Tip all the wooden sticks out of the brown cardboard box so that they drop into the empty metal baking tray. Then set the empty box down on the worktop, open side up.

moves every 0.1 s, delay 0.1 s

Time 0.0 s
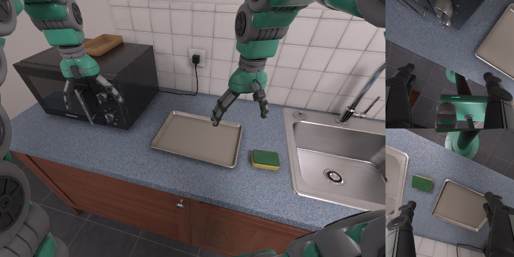C543 R535585352500600500402500483126t500425646i512574647m488574647e548502292 L423585369500600500598500517126t500575645i512426647m488426647e434508308

hold
L497494506502501499500
L492485515506502499500
L485477526511504498500
L479470536514506497500
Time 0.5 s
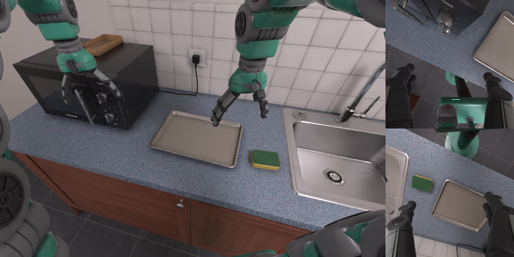C543 R535585352500600500402500483126t500425646i512574647m488574647e548502292 L421580373501600506599498515126t500575645i512426647m488426647e433508308

L475467543517506497500
L473470545518506497500
L471471547520507497500
L470475549521507498500
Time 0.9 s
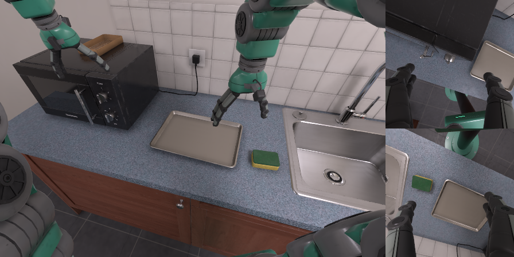C543 R535585352500600500402500483126t500425646i512574647m488574647e548502292 L410567392508595529599491504126t500575645i512426647m488426647e422508311

L470479550522507499500
L471483551522507499500
L470488554523506499500
L471495555524506500500
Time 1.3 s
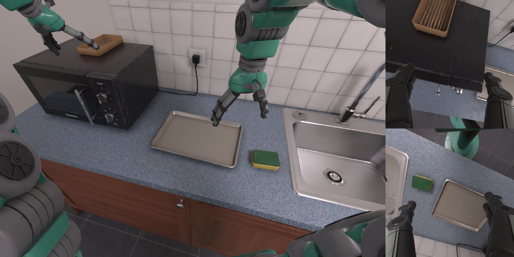C543 R535585352500600500402500483126t500425646i512574647m488574647e548502292 L397558415514582555599489490126t500575645i512426647m488426647e410515318

L475499553524506501500
L479506549522505500500
L484509543519503500500
L488509536517502501500
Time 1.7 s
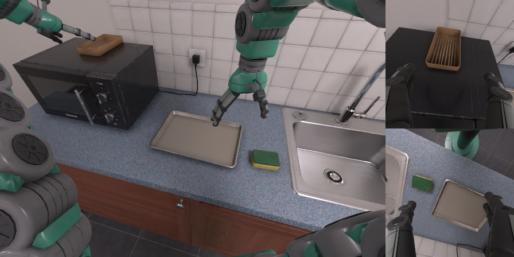C543 R535585352500600500402500483126t500425646i512574647m488574647e548502292 L386558437520562576598494479126t500575645i512426647m488426647e400527327

L493510528513502501500
L495510521510501501500
L498506513507500500500
hold
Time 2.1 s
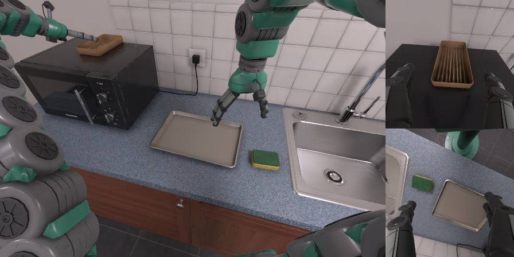C543 R535585352500600500402500483126t500425646i512574647m488574647e548502292 L383561448521548585597500476126t500575645i512426647m488426647e397537333

L501500501501500500500
hold
hold
hold
L505506502500502500500
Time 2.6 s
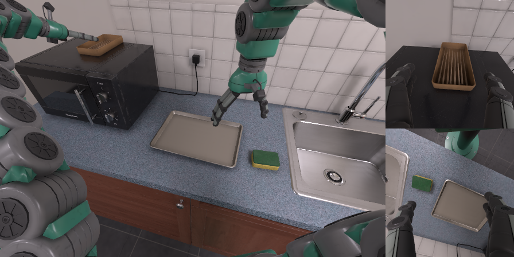C543 R535584352500600500402500483126t500425646i512574647m488574647e548502292 L383561449521547586597500476126t500575645i512426647m488426647e396538333

L510513506500503500500
L511519510
L508521512500501500500
L504519512
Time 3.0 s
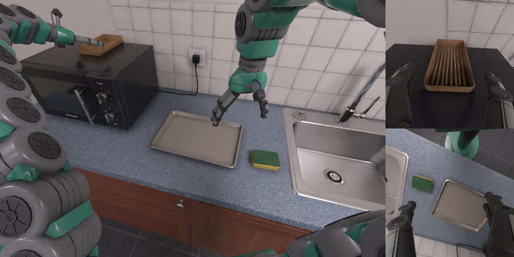C543 R535584352500600500402500483126t500425646i512574647m488574647e548502292 L387568452524547585596500473126t500575645i512426647m488426647e397541335

L502516510
L502512507
L502508505
hold
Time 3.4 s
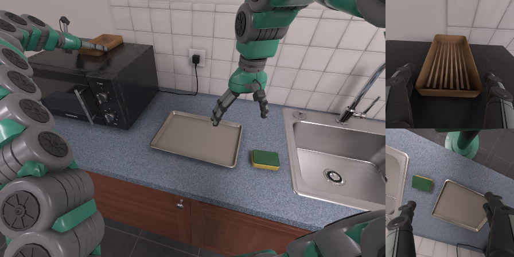C543 R535584352500600500402500483126t500425646i512574647m488574647e548502292 L388573455524547585596500473126t500575645i512426647m488426647e398545339

hold
hold
L500501500t500495500i500505500m500505500
hold
Lt500495500i500505500m500505500
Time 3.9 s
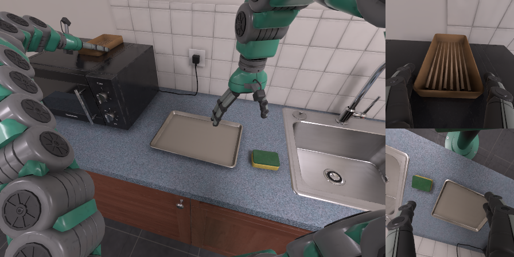C543 R535584352500600500402500483126t500425646i512574647m488574647e548502292 L388574456524547585596500473126t500574646i512427647m488427647e398546339

Lt500496500i500504500m500504500
Lt500496500i500505500m500505500
Li500504500m500504500
Lt500497500i500504500m500504500
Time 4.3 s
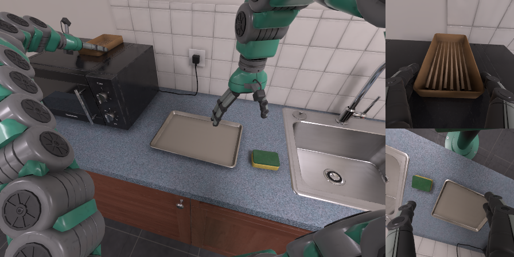C543 R535584352500600500402500483126t500425646i512574647m488574647e548502292 L388574456524547585596500473113t500566646i512436647m488436647e398546339

Li500504500m500504500
Lt500497500i500504500m500504500
Lt500500499i500504500m500504500
Lt500499500i500501500m500501500
Lt500495502i500503501m500503501
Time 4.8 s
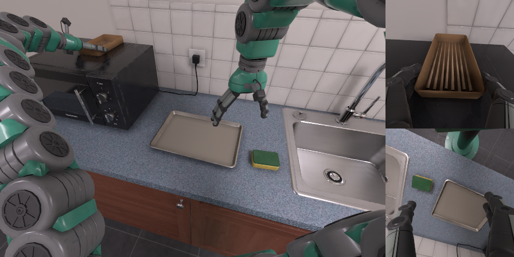C543 R535584352500600500402500483126t500425646i512574647m488574647e548502292 L388574456524547585596500473108t500565645i512440647m488440647e398546339

Lt500490502i500505501m500505501
Li500506501m500506501
Lt500491501i500508501m500508501
Li500509501m500509501
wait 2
L500494499
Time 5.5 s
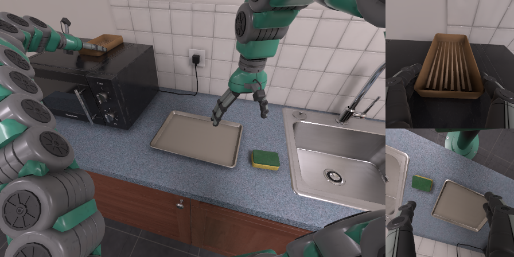C543 R535584352500600500402500483126t500425646i512574647m488574647e548502292 L388574456524547585596500473105t500562646i512440647m488440647e398546339

L499487498
L499483496
L499482494
L498483493t500491501m500509501
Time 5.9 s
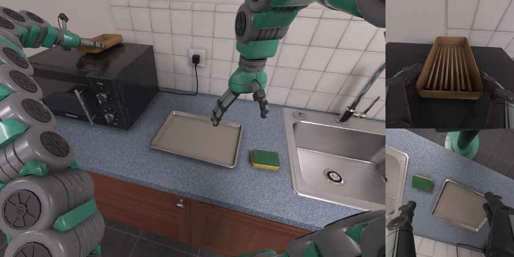C543 R535585352500600500402500483126t500425646i512574647m488574647e548502292 L388570455524547585596500473104t500562646i512442647m488440647e398544339

L497487493
L498493496
hold
hold
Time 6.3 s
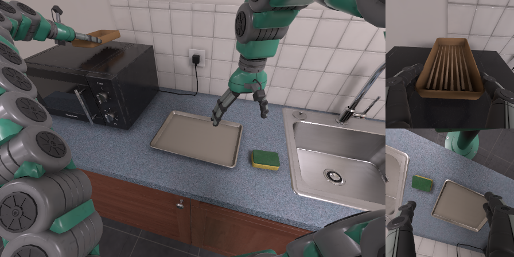C543 R535584352500600500402500483126t500425646i512574647m488574647e548502292 L387564452524547585596500473103t500562646i512442647m488440647e398541337

hold
L509491494500502500500
L519482487501503500500
L530477478501505500500
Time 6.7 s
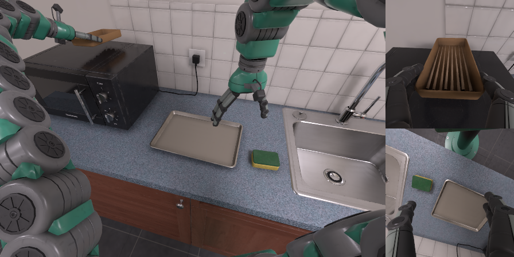C543 R535584352500600500402500483126t500425646i512574647m488574647e548502292 L390562451525547585596500472103t500562646i512442647m488440647e398540336

L539476472501507500500
L543480469502508500500
L547486466503509500500
L548494465502509500500
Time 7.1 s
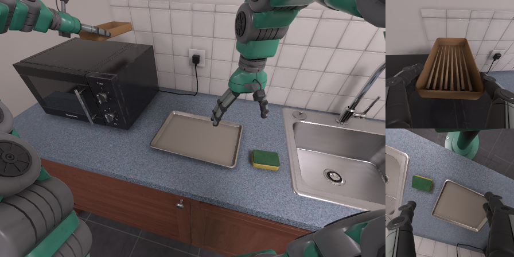C543 R535584352500600500402500483126t500425646i512574647m488574647e548502292 L407553439533544583593501462103t500562646i512442647m488440647e401528322

L549499466502509500500
L549504466502510500500
L549506465501510500500
L549511466501510500500
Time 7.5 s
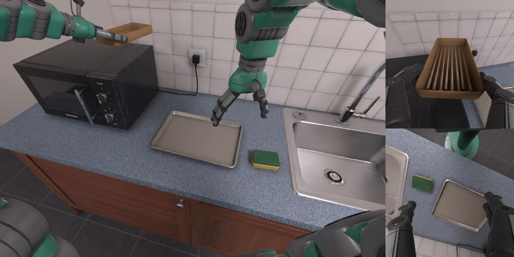C543 R535584352500600500402500483126t500425646i512574647m488574647e548502292 L426552426542541581588504452103t500562646i512442647m488440647e404522307

L548513467501510500500
L547518468500511500500
L545520468500511500500
L545524469499511500500
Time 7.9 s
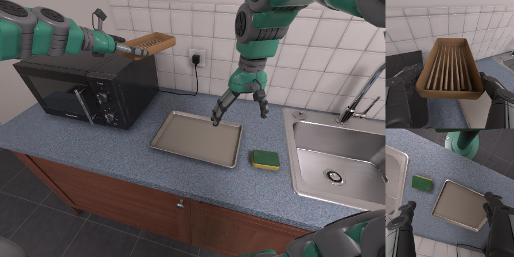C543 R535585352500600500402500483126t500425646i512574647m488574647e548502292 L450559409554540574579505439103t500562646i512442647m488440647e405522296

L545527469498511499500
L542530472497510498500
L541534473495510496500
L537537474493510495500
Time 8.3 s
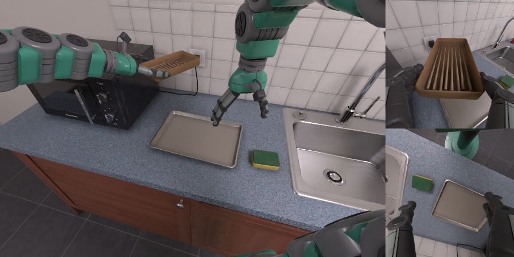C543 R535584352500600500402500483126t500425646i512574647m488574647e548502292 L470571396565541564569502428103t500562646i512442647m488440647e405527293

L536542475490510494500
L532544478488509494500
L530547480486509495500
L526548483485508495500
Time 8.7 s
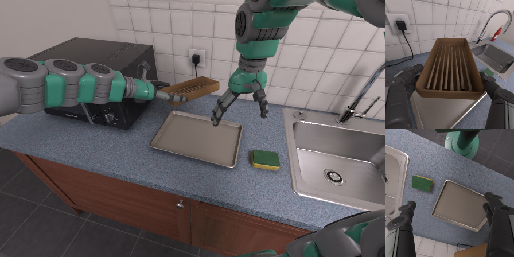C543 R535584352500600500402500483126t500425646i512574647m488574647e548502292 L485590386577543548558485420103t500562646i512442647m488440647e403537299

L521548486484506496500
L515545490485505498500
L511538493487504498500
L508531495489502499500
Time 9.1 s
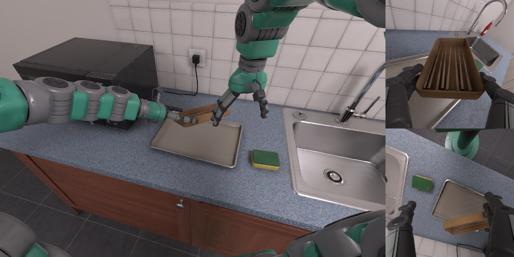C543 R535584352500600500402500483126t500425646i512574647m488574647e548502292 L493608380583546533550466421103t500562646i512442647m488440647e405547310

L505524497492501500500
L502513499496501500500
hold
L500500500
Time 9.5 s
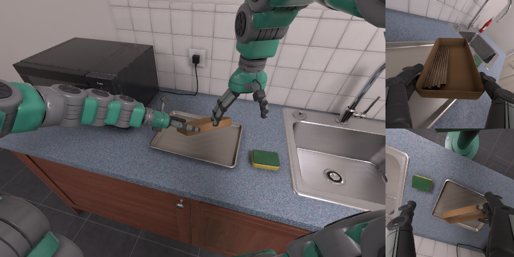C543 R535585352500600500402500483126t500425646i512574647m488574647e548502292 L496619378584548525548455424103t500562646i512442647m488440647e406552317

hold
L500499500499500501500
L500497502494499500500
L501494504489498499500
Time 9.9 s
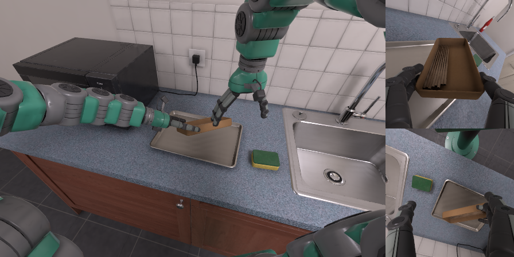C543 R535584352500600500402500483126t500425646i512574647m488574647e548502292 L496618378584549524548454425103t500562646i512442647m488440647e407551317

L502490506483497499500
L503487507478496500500
L503486511477494500500
L505487511477494500500
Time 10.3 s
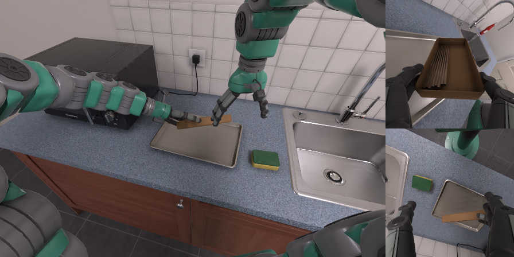C543 R535584352500600500402500483126t500425646i512574647m488574647e548502292 L497614381583554514552436443103t500562646i512442647m488440647e414544322

L504488512477493500500
L505490512477492500500
L505491513477491500500
L505492511478491500500
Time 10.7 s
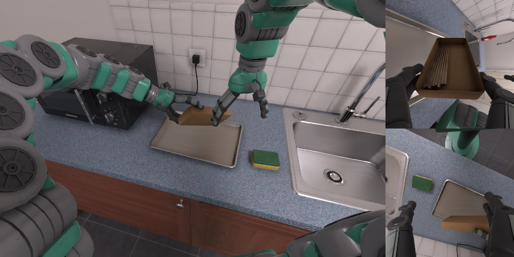C543 R535584352500600500402500483126t500425646i512574647m488574647e548502292 L498609385582557505556422470103t500562646i512442647m488440647e425538329

L505493508479490500500
L506496504480489499500
L507498500482490498500
L506498499484490497500
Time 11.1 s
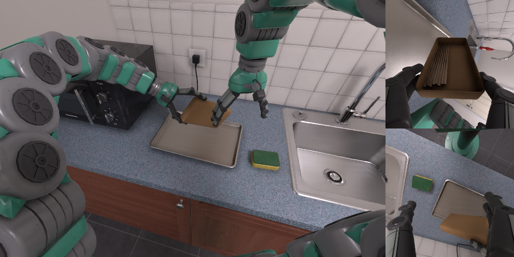C543 R535584352500600500402500483126t500425646i512574647m488574647e548502292 L501607389582557498557418509103t500562646i512442647m488440647e430537335

L505498498486490497500
L504498496487490497500
L504499495487491496500
L503501494488491495500t500491501i500505500
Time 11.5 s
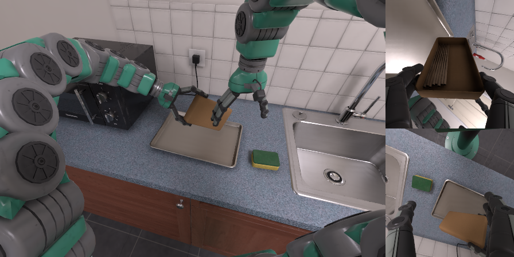C543 R535584352500600500402500483126t500425646i512574647m488574647e548502292 L503606388584554499551420531103t500562646i512442647m488440647e431538335

L502502493488491494500
L502502493489491494500
L502502493490491495500
L502503493491493496500
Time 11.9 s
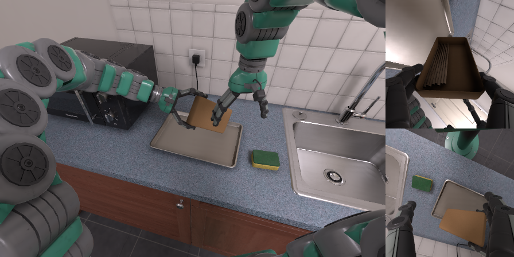C543 R535584352500600500402500483126t500425646i512574647m488574647e548502292 L505606385589545502537424554103t500561646i512442647m488440647e427540333

L501501495493495496500
L501500496495496497500
L500500497497498499500
hold
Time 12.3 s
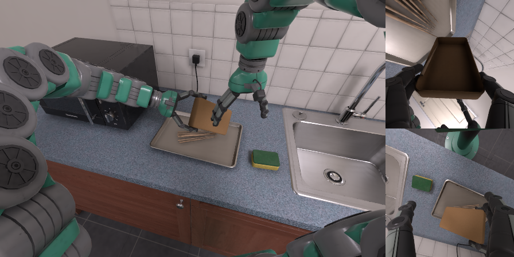C543 R535584352500600500402500483126t500425646i512574647m488574647e548502292 L505607383591541505529428564103t500561646i512442647m488440647e424541330

hold
hold
hold
hold
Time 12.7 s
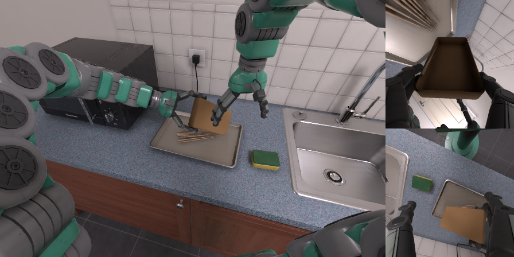C543 R535584352500600500402500483126t500425646i512574647m488574647e548502292 L505607382591541505529429564103t500561646i512442647m488440647e424541330

L498502503497497497500
L496505506493494494500
L494507508490492491500
L492508509488490489500
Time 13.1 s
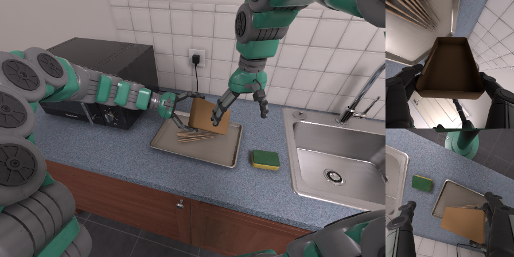C543 R535584352500600500402500483126t500425646i512574647m488574647e548502292 L504608384592538507523431569103t500561646i512442647m488440647e422544331

L491510509487489489500
L492510509487489489500
L492510507487490489500
L493510506487490489500
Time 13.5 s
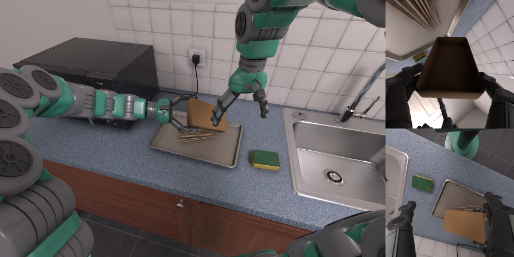C543 R535584352500600500402500483126t500425646i512574647m488574647e548502292 L501612388596522517498445584103t500561646i512442647m488440647e413554333

L494509505489491491500
L495508504491492493500
L496506503493494494500
L498504501495496496500
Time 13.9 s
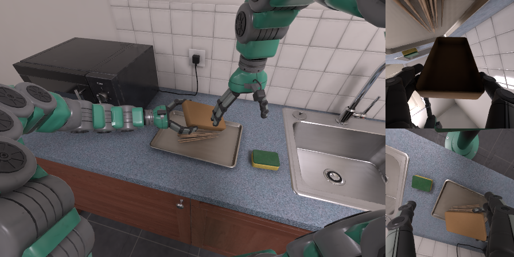C543 R535585352500600500402500483126t500425646i512574647m488574647e548502292 L498616390595513527480460590103t500561646i512442647m488440647e407564332

L499502500497498498500
hold
hold
L509494497505503502500
